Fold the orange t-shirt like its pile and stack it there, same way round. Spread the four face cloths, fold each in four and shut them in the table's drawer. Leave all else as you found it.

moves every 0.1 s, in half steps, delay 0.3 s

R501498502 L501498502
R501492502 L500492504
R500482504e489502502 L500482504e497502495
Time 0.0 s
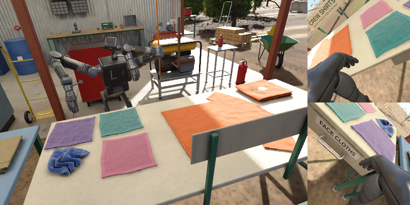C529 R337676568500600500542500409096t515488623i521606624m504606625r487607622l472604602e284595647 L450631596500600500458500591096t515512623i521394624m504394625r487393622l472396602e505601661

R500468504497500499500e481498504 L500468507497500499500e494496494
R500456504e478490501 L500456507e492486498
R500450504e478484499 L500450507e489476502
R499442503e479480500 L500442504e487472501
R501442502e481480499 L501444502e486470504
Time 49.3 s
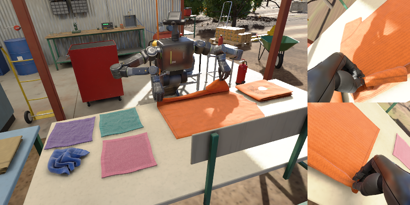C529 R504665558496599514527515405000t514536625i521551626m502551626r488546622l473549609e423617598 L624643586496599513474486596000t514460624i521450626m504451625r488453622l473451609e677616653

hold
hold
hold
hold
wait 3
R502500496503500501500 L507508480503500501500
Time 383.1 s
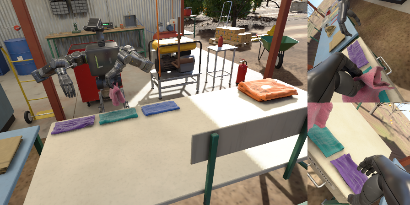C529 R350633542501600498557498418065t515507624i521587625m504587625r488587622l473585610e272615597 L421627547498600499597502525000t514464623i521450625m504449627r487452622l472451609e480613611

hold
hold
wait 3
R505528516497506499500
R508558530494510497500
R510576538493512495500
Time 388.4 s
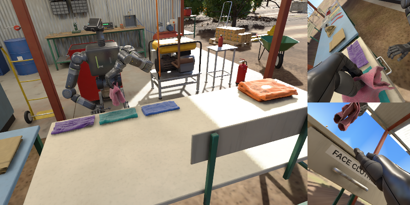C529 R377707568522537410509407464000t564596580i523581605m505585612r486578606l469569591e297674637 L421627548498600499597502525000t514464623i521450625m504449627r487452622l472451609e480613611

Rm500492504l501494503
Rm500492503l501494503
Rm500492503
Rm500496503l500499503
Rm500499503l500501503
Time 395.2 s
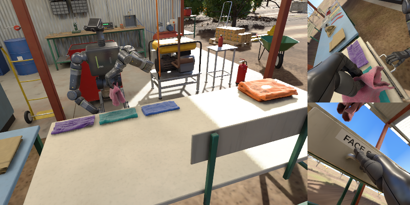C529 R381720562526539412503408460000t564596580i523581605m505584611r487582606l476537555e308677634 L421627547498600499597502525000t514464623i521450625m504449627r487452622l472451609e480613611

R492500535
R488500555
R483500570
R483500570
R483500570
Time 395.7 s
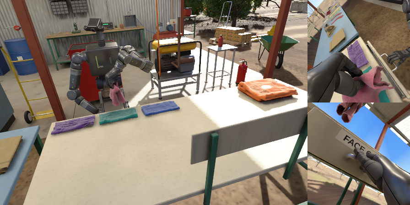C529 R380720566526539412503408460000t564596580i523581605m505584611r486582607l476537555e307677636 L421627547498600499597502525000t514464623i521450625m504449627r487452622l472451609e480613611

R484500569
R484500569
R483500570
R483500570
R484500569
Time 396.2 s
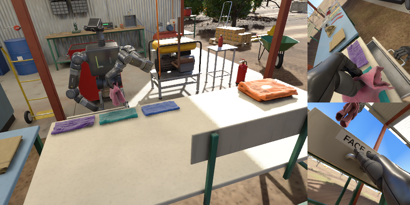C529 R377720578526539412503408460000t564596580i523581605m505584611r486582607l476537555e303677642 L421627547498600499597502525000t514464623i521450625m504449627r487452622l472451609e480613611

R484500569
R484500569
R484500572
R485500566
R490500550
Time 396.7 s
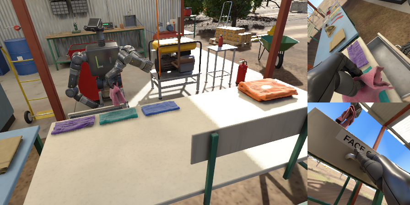C529 R373720591526539412503408460000t564596580i523581605m505584611r486582606l476537555e299676648 L421627547498600499597502525000t514464623i521450625m504449627r487452622l472451609e480613611

hold
R497500515
hold
R498500513496502498500
R497500515
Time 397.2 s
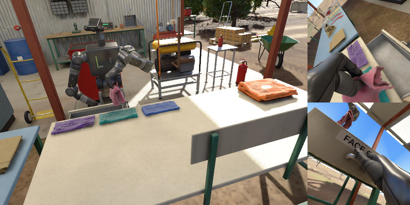C529 R371720600526539412503408460000t564596580i523581605m505584611r486582606l476537555e297675653 L421627547498600499597502525000t514464623i521450625m504449627r487452622l472451609e480613611

R494500526
R493500536
R490500543
R491500540i500498499
R495500531
hold
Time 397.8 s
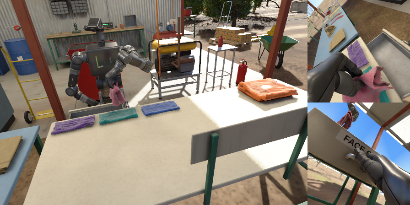C529 R370720603526539412503408460000t564596580i523581605m505584611r486582606l476537555e296675655 L421627547498600499597502525000t514464623i521450625m504449627r487452622l472451609e480613611

Ri500499500
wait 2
R496500521
R495500531
R492500542
R490500543
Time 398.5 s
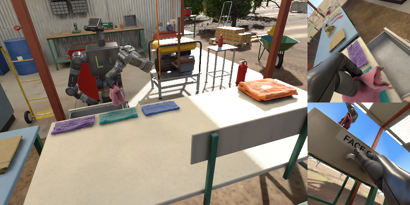C529 R369720606526539412502408460000t564596580i523581605m505584611r486582606l476537555e296675656 L421627547498600499597502525000t514464623i521450625m504449627r487452622l472451609e480613611

R493500536r501496499
hold
hold
Rr500496499
hold
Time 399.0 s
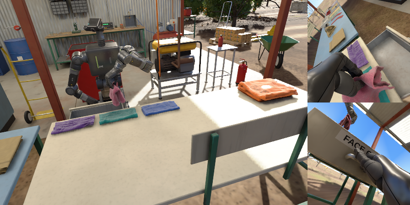C529 R368720611526539412502408460000t564596580i523581605m505584611r486582606l476537555e295674658 L421627548498600499597502525000t514464623i521450625m504449627r487452622l472451609e480613611

R498500517
R494500526
R493500536
R492500542
R491500540
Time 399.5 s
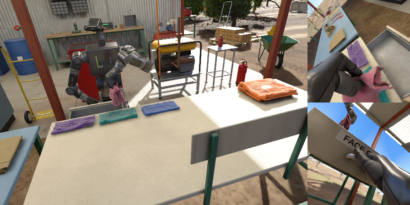C529 R368720612526539412502408460000t564596580i523581605m505584611r487583606l476537555e295674659 L421627547498600499597502525000t514464623i521450625m504449627r487452622l472451609e480613611

R495500531
hold
hold
hold
L486504524
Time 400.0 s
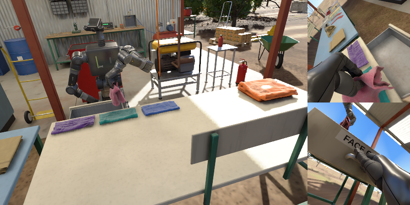C529 R366720617526539412502408460000t564596580i523581605m505584611r486583606l476537555e294674661 L421627547498600499597502525000t514464623i521450625m504449627r487452622l472451609e480613611

L471512547
L463516560
L463516560501500497500
L463516560
L462516559
L462516559i496526486
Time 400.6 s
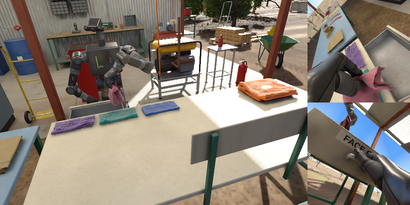C529 R366720617526539412502408460000t564596580i523581605m505584611r486583606l476537555e294674661 L416629556499600499597502525000t514464623i521450625m504449627r487452622l472451609e482618613

L463518556500502500500
L463532549
L465544539t507459477
L464554534502500499500
L463554533
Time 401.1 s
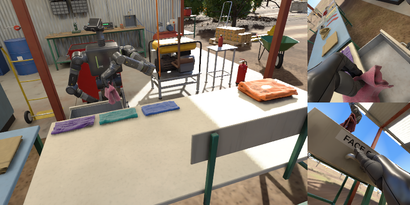C529 R366720617526539412502408460000t564596580i523581605m505584611r486583606l476537555e294674661 L407634569500600499597500524000t514464623i522451625m504450627r487453622l472451609e483623616

L463554533
L463554533
L463554533
L466554529501500497500
L474554519
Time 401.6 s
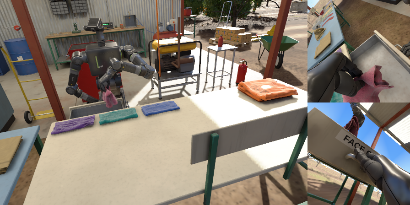C529 R366720617526539412502408460000t564596580i523581605m505584611r486583606l476537555e294674661 L398648577501600500597499524000t514464623i522451625m504450627r487453622l472451609e481632618

L482554508
L488550500e495518507
L490550499499500498500
L492552498
L490548499
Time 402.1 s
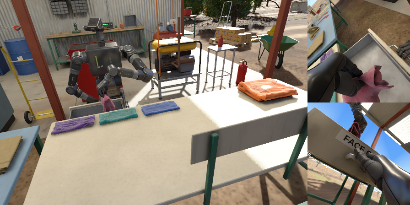C529 R366720617526539412502408460000t564596580i523581605m505584611r487583606l476537555e294674661 L391661581502600501597498524000t514464623i522451625m504450627r487453622l472451609e478638619

L493532500
L498510501500500500500
hold
hold
hold
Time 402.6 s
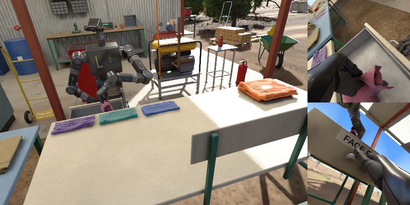C529 R366720617526539412502408460000t564596580i523581605m505584611r487583606l476537555e294674661 L389673581503600501597497524000t514464623i522451625m504450627r487453622l472451609e477642621

hold
hold
L500498500
hold
hold
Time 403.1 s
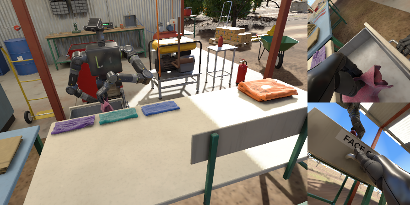C529 R366720617526539412502408460000t564596580i523581605m505584611r487583606l476537555e294674661 L389673581503600501597497524000t514464623i522451625m504450627r487453622l472451609e477643621

hold
hold
hold
hold
hold
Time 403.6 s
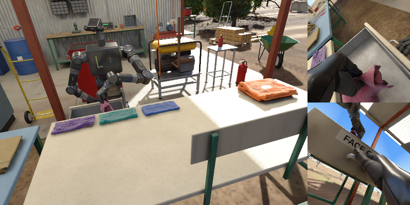C529 R366720617526539412502408460000t564596580i523581605m505584611r487583606l476537555e294674661 L389673581503600501597497524000t514464623i522451625m504450627r487453622l472451609e477642621

hold
hold
Rr500496498
hold
hold
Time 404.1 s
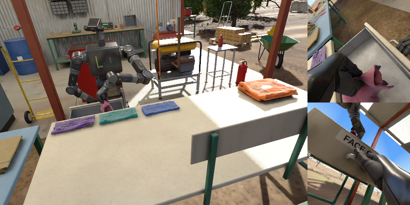C529 R366720617526539412502408460000t564596580i523581605m505584611r487583606l476537555e294674661 L389673581503600501597497524000t514464623i522451625m504450627r487453622l472451609e477643621

hold
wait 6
L501508502501500497500
L504518502
L506526503
L509524504
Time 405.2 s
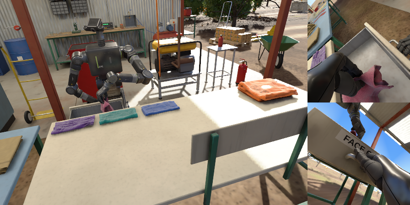C529 R366720617526539412502408460000t564596580i523581605m505584611r486583606l476537555e294674661 L389673581503600501597497524000t514464623i522451625m504450627r487453622l472451609e477643621

L507524505499500498500
L504522502
L490518499501500497500
L476510495501500497500
L466506494501500497500
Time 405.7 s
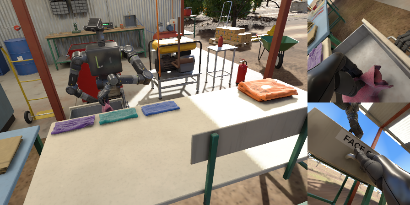C529 R366720617526539412502408460000t564596580i523581605m505584611r486583606l476537555e294674661 L391679581505600501597495524000t514464623i522451625m504450627r487453622l472451609e477645623

L464504493500500496500
Ri500499500 L465506492
L466506494501500497500
L466510494501500497500
L466512494500500496500
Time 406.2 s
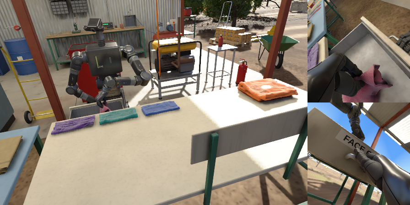C529 R366720617526539412502408460000t564596580i523581605m505584611r486583606l476537555e294674661 L385682580507600502597493524000t514464623i522451625m504450627r487453622l472451609e472646620

L469516495
L469516495501500497500
L469516495501500497500
Ri500499499 L471514494
L482508497499500498500
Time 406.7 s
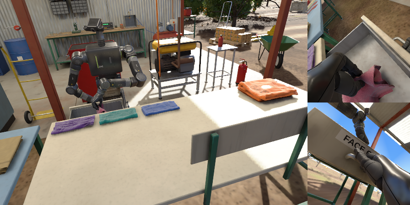C529 R366720617526539412502408460000t564596580i523581606m505584611r486583606l476537555e294674661 L376686577510599502596490524000t514464623i522451625m504450627r487453622l472451609e461646616

hold
hold
hold
hold
hold
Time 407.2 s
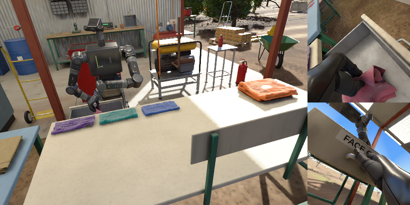C529 R366720617526539412502408460000t564596580i523581605m505584611r486583606l476537555e294674661 L371688576512599503596488524000t514464623i522451625m504450627r487453622l472451609e457647615

L486510499501500497500
L469522495
Rr501496499 L457530493501500495500
L458532492501500495500e454490485
L459530493501500495500e457478478
L460530491500500496500e457474478
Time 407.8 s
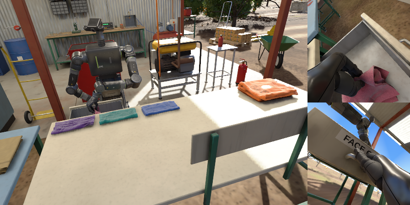C529 R366720617526539412502408460000t564596580i523582605m505584611r487583606l476537555e294674661 L366692575514599504596486524000t514464623i522451625m504450627r487453622l472451609e451647614

L460530491500500496500e453476483
L461530492500500496500e450486490
L466524494500500496500
L469518495500500496500
L474514494501500495500
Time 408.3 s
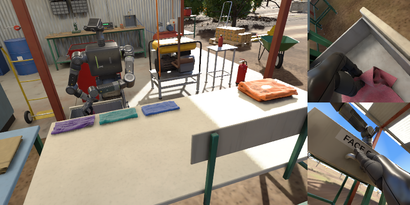C529 R366720617526539412502408460000t564596580i523582605m505584611r487583606l476537555e294674661 L356700572519598505595481524000t514464623i522451625m504450627r487453622l472451609e439642610

L475516496500500493500
L475516496500500493500
L475514496501500495500
L483508498501500497500
hold
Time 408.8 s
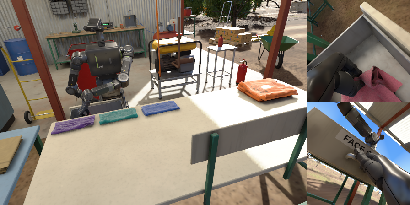C529 R366720617526539412502408460000t564596580i523582605m505584611r487583606l476537555e294674661 L350705571523597506594476524000t514464623i522451625m504450627r487453622l472451609e430641610

hold
hold
L495498499499500503500
L489496497497500506500
L485496497498500508500
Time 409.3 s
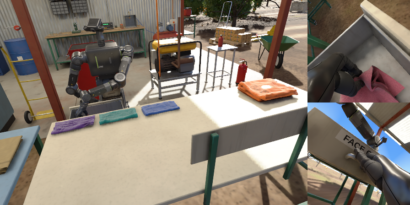C529 R366720617526539412502408460000t564596580i523582605m505584611r487583606l476537555e294674661 L347706570525597506594474523000t514464623i522451625m504450626r487453622l472451609e424641610

L485496497497500511500
L483496498499500510500
Ri500499500 L485496497498500508500
L485496497498500508500
Ri501500500 L485496497496500509500
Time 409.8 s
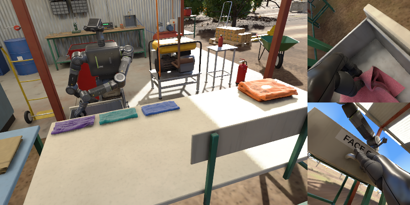C529 R366720617526539412502408460000t564596580i523582605m505584611r487583606l476537555e294674661 L343706569519598505595481524000t514464623i522451625m504450627r487453622l472451609e423642611

L485496497497500511500
L486496499498500508500
Ri500499500 L490498499499500505500
hold
hold
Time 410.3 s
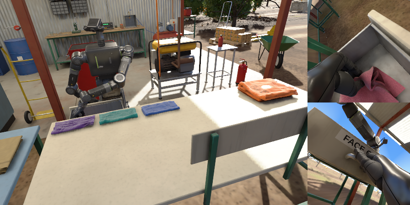C529 R366720617526539412502408460000t564596580i524582605m505584611r487583606l476537555e294674661 L339705568511599503596488524000t514464623i522451625m504450627r487453622l472451609e422643612

hold
L501496502499500503500t506463481i497522489m501512493r500498500l499498500
Lt503482493i499504497m500498497r499488501l498490501
L501496502499500503500t501506500i500484501m500485500r499479501l499479501
L501496502498500504500t501515501i500478500m499482499r500477500l501478500
L500496500499500505500t501520501i499479499m500484498
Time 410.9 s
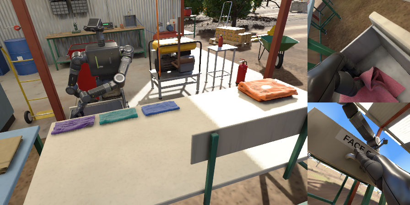C529 R366720617526539412502408460000t564596580i523582605m505584611r487583606l476537555e294674661 L338705568510599502597490524000t514464623i521451625m505450627r487452622l472450609e421643612

L500496500t500516501m500488499l501492499
L501496502499500503500t500510500i500495500m500494500
L499496503499500503500i500500501l500498500
L499496503500500504500t500499500i500501500
L501494502500500504500t500496500i500501500m500501500
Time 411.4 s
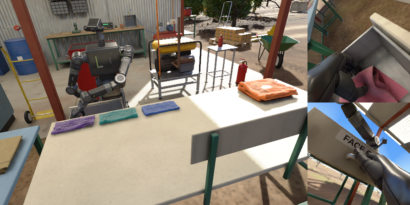C529 R366720617526539412502408460000t564596580i523582605m505584611r487583606l476537555e294674661 L338705568507600501597493524041t515482624i521426625m504427625r487427622l472426609e423644612

L501494502498500504500e507494496
L501496502498500504500e507490492
Lt500495500i500503500m500501500r500504500l500504500
Lt500499500i500501500m500499500r500500499l501500500
L500496500i500499500m500499500r500499500l500499500
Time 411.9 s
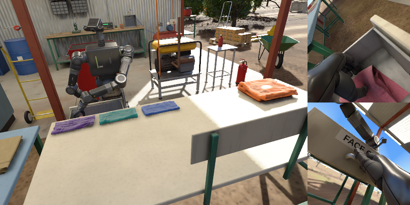C529 R366720617526539412502408460000t564596580i523582605m505584611r487583606l476537555e294674661 L337704568504600501597496524038t515480624i521427625m504427625r487427622l472425610e425643612

Li500498500
Li500499500
L501494502
L502482503m500501500
L504468502499500503500
L504460502
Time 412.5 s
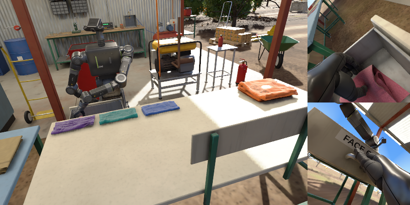C529 R366720617526539412502408460000t564596580i523582605m505584611r487583606l476537555e294674661 L337704567503600501597497524037t515479624i521427625m504426625r487426622l472425610e425643611

L504460502500500504500e517480486
L504460502499500503500e520472482
L506458503499500503500e522472483
L518452508499500503500
L532446512
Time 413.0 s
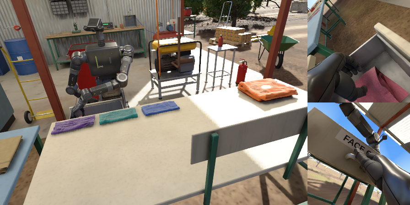C529 R366720617526539412502408460000t564596580i523582605m505584611r487583606l476537555e294674661 L338697568501600500597499524037t515479624i521427625m504427625r487426622l472424610e429639609

L539444515
L539444515e549474488
L539444515e550456483
L541444515e550452483
L547448517
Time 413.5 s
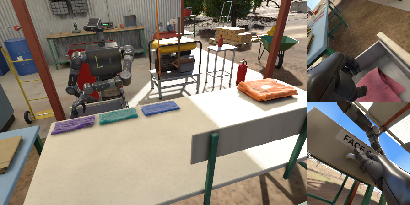C529 R366720617526539412502408460000t564596580i523582605m505584611r487583606l476537555e294674661 L343686569500600500597500524037t515479624i521427625m504427625r487426622l472424610e437635606

L553452516
L556454514
L557454515
L557452515
L555454515
